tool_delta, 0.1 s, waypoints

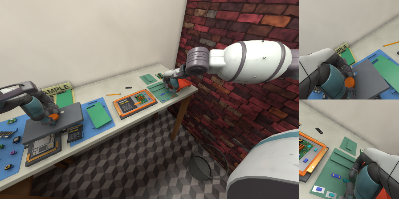R 119 403 488, 0 100 0, -42 0 91, 4, tips 24 41 134, 26 75 136, 9 55 93. L -360 310 224, 1 100 3, 53 2 -85, 27, tips 21 -35 154, 34 -82 154, 8 -82 154. Base. Camera 428, 0 70 71, 100 0 0

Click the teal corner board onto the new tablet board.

R496501504500500501501t500500500i500500500m500500499 L500500500500500500485t501490498i499506499m500504499 B500500500
